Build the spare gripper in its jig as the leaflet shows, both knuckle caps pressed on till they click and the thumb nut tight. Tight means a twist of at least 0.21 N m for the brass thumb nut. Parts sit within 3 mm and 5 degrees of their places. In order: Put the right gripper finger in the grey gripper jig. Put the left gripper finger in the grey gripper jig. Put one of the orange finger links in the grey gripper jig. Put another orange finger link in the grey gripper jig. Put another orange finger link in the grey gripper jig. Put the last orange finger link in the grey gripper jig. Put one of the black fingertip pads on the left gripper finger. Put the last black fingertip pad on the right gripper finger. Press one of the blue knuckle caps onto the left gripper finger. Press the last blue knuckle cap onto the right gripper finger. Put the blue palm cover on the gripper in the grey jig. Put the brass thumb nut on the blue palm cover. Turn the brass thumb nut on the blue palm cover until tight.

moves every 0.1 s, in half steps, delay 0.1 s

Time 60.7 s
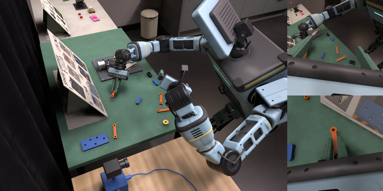C544 R463722485478568430404499529012e537696568 L535652433506539592588541477110e578688359

R494430569500512500500
R493444592499514498500
R493462606499516498500
R494478610500518500500
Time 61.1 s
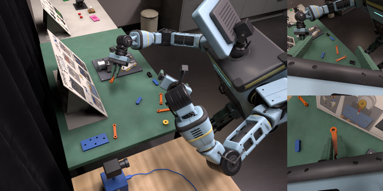C544 R462708501472568433407499538012e540689578 L535652433506539592588541477110e578688359

R493488613500518500500
R494494615500518500500
R492500616500518500500
R491506614500518500500
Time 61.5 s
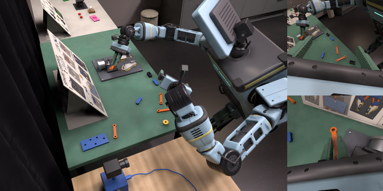C544 R460706526463568437414499550012e549687590 L535652433506539592588541477110e578688359

R493512613500518500500
R493520613500518500500
R494528610500518500500
R494536590500516500500
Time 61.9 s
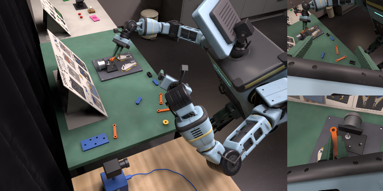C544 R458709551455568442421500562012e557686598 L535652433506539592588541477110e578688359

R495540555500510500500
R499532523
R499514507
hold
